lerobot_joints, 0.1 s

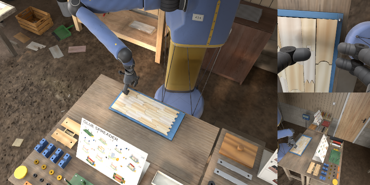R joints 89 85 -114 136 -72 -18 -15, 402 -479 75, 0 0 -100, -89 46 0, 45, tips 0 -35 159, 15 33 160, -15 33 160. Torso joints 779. Base. Camera 1330 -368 1326, -58 -3 -81, -4 100 -1
{"j1.pos": 89.3, "j2.pos": 85.3, "j3.pos": -114.1, "j4.pos": 135.6, "j5.pos": -72.4, "j6.pos": -17.8, "j7.pos": -14.9, "grip.pos": 30, "thumb_x.pos": 0.0, "thumb_y.pos": -34.6, "thumb_z.pos": 159.1, "index_x.pos": 15.2, "index_y.pos": 33.3, "index_z.pos": 160.3, "middle_x.pos": -15.2, "middle_y.pos": 33.2, "middle_z.pos": 160.2, "t1.pos": 779.1, "forward.pos": 0.0, "left.pos": 0.0, "turn_left.pos": 0.0}

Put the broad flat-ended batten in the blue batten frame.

{"j1.pos": 93.4, "j2.pos": 85.7, "j3.pos": -108.4, "j4.pos": 135.4, "j5.pos": -79.8, "j6.pos": -10.6, "j7.pos": -13.6, "grip.pos": 30, "thumb_x.pos": 0.0, "thumb_y.pos": -34.9, "thumb_z.pos": 159.3, "index_x.pos": 15.2, "index_y.pos": 33.7, "index_z.pos": 160.2, "middle_x.pos": -15.2, "middle_y.pos": 33.6, "middle_z.pos": 160.1, "t1.pos": 779.0, "forward.pos": 0.0, "left.pos": 0.0, "turn_left.pos": 0.0}
